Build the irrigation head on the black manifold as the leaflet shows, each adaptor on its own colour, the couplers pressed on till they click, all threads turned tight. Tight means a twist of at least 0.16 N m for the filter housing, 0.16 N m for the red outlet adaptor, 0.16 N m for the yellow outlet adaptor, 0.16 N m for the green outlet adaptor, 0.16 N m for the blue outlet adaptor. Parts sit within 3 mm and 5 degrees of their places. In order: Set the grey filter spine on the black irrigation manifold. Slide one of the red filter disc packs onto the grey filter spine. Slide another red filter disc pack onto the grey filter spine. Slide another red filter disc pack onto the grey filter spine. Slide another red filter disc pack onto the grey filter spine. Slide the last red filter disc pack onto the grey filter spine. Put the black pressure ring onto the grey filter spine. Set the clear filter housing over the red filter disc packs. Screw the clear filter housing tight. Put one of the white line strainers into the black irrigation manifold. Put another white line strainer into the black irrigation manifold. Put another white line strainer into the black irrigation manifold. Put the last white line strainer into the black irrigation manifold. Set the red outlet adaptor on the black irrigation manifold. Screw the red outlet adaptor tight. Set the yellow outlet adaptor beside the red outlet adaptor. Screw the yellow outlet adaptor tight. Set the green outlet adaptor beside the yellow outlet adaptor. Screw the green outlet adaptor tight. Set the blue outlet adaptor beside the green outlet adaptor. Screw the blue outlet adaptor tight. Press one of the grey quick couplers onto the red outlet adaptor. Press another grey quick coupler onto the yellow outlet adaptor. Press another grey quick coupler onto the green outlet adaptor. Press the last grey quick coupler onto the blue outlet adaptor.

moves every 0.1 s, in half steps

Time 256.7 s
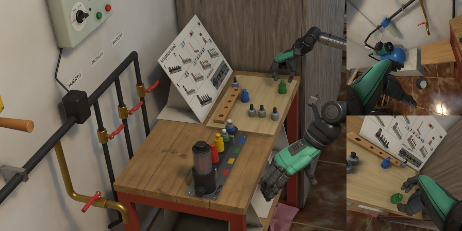C532 R581783742500600499416500555038t515520624i524574626m506573625r490541566l478539559e671742684 L544720512500600500599500515096t515512623i521394624m504394625r487393622l472396602e630690459

R497540501
R499524502502500501500
R500510500
hold
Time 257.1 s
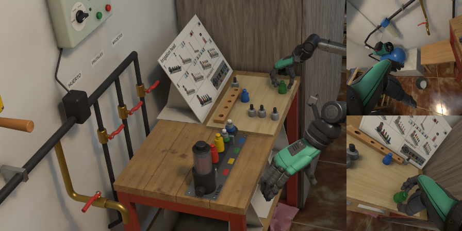C532 R581789742500600500416500555038t515520624i524574626m506573625r490541566l478539559e671742684 L544720512500600500599500515096t515512623i521394624m504394625r487393622l472396602e630690459

R500500500
hold
Rt500503500i500496500m501498500
Rt500508500i500491500m501492500
R500500500t500512500i500487500m500488500
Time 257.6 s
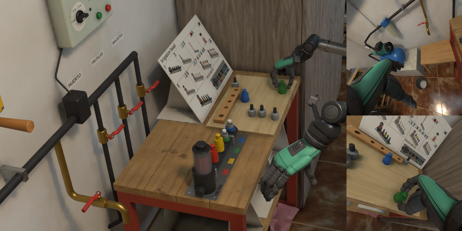C532 R581789742500600500416500555028t515525624i524568626m507569625r490541566l478539559e671742684 L544720512500600500599500515096t515512623i521394624m504394625r487393622l472396602e630690459

Rt500502500i499498500m500499500l501500500
Rt501507498i499497499m500499499r500500499l501500499
Rt502516495i498494497m500496497r500500497l501500497
Rt502520494i499490497m499492497
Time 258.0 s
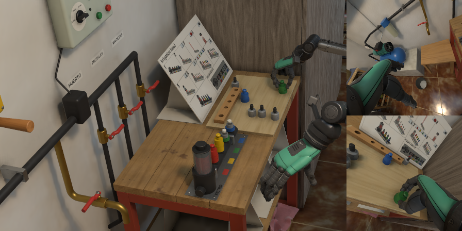C532 R581790742500600500416500555022t515529624i524567625m506566625r490541564l479539557e671742684 L544720512500600500599500515096t515512623i521394624m504394625r487393622l472396602e630690459

R500500500t502517495r500500497l501500497
R500498500t502517495i499488497m500491497r500500497l501501498
R501488498i498488497l501501498
R499474497r500500497l500500498
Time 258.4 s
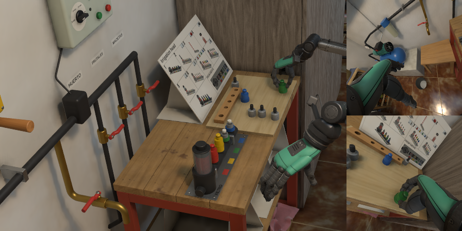C532 R581788742500600500416500555021t515529624i524566625m506565624r490541561l479540555e671742684 L544720512500600500599500515096t515512623i521394624m504394625r487393622l472396602e630690459

R491460488500494500500i498489497m500493498l500500498
R481450476500484500500r500500497l500500498
R465452454500468500500
R450460436501454498500
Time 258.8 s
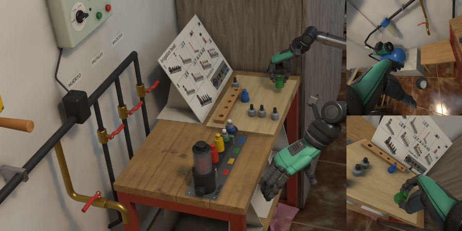C532 R577780737500600500411500545021t515529624i524566625m506565625r490540558l479540552e671740687 L544720512500600500599500515096t515512623i521394624m504394625r487393622l472396602e630690459

R440472424500446500500r500501498l500501499
R437480421500444500500
R437484419500444500500
R435482418500444500500r499501499l500501499
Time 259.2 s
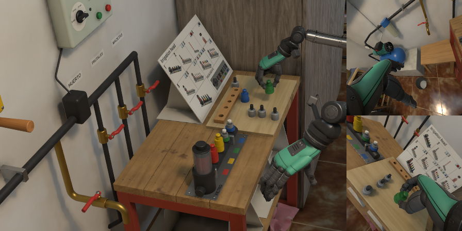C532 R562775719501600500400501503021t515529624i524566625m506565625r490541557l479541551e665736693 L544720512500600500599500515096t515512623i521394624m504394625r487393622l472396602e630690459

R435484418499444502500
R437484421499444502500
R437486421500444500500
R435484418500444500500
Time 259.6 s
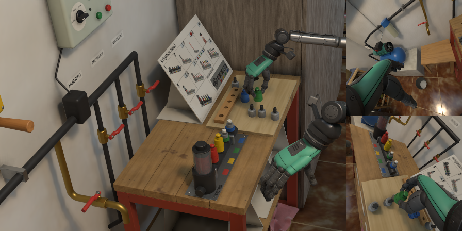C532 R549772703501600501407501463021t515529624i524566625m506565625r490542556l478542551e654732700 L544720512500600500599500515096t515512623i521394624m504394625r487393622l472396602e630690459

R435484418499444502500
R435484420499444502500
R435484420499444502500
R435484420499444502500
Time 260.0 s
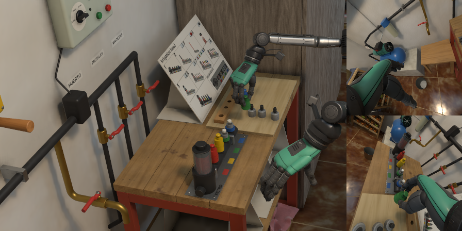C532 R536769686501600500429501430021t515529624i524566625m506565625r490542556l478542551e635729702 L544720512500600500599500515096t515512623i521394624m504394625r487393622l472396602e630690459

R435486418499444502500
R435484420501444503500
R435486420501446503500
R438488421502448501500
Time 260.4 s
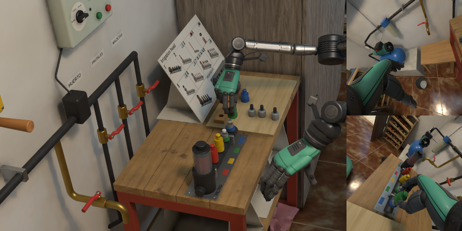C532 R523767670500600500462500408021t515529624i524566625m506565625r490542556l478542551e613729694 L544720512500600500599500515096t515512623i521394624m504394625r487393622l472396602e630690459

R448496431502454501500
R459502448499462502500
R475512468499478502500
R488518485
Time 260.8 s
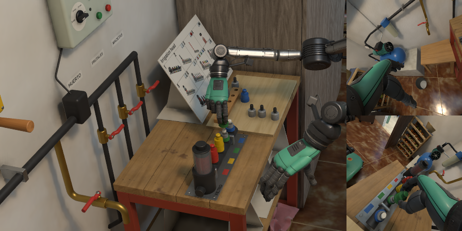C532 R515768660500600500484500401021t515529624i524566625m506565625r490542556l478542551e597726683 L543721512500600500599500515096t515512623i521394624m504394625r487393622l472396602e630690459

R497514497
R500506500500500500500
hold
hold
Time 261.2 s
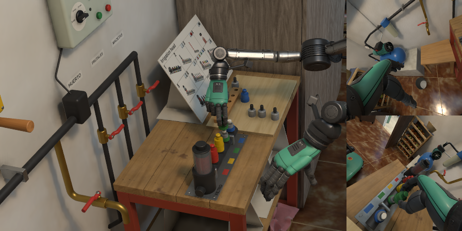C532 R515770660500600500484500401021t515529624i524566625m506565625r490542556l478542551e597727682 L544720512500600500599500515096t515512623i521394624m504394625r487393622l472396602e630690459

R501500503489500494500
R500500506481500489500
R499500504484500490500
hold
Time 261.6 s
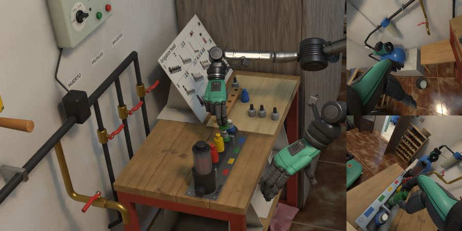C532 R515770660506599490483492402021t515529624i524566625m506565625r490542556l478542551e594725680 L544720512500600500599500515096t515512623i521394624m504394625r487393622l472396602e630690459

hold
R502498501
hold
R500504500
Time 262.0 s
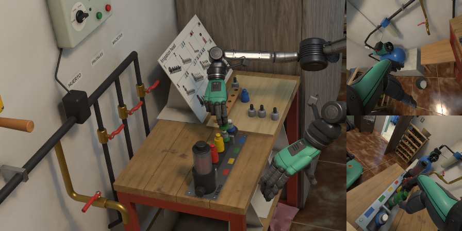C532 R515770660506599491484492402021t515529624i524566625m506565625r490542556l478542551e594725680 L544720512500600500599500515096t515512623i521394624m504394625r487393622l472396602e630690459

R500510500
R501514498
R500516500
R500520500
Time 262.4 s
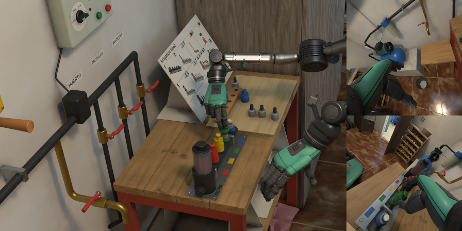C532 R515773660506599491484492402021t515529624i524566625m506565625r490542556l478542551e594726680 L544720512500600500599500515096t515512623i521394624m504394625r487393622l472396602e630690459

R500522500
R500522500
R500516500
R500508500
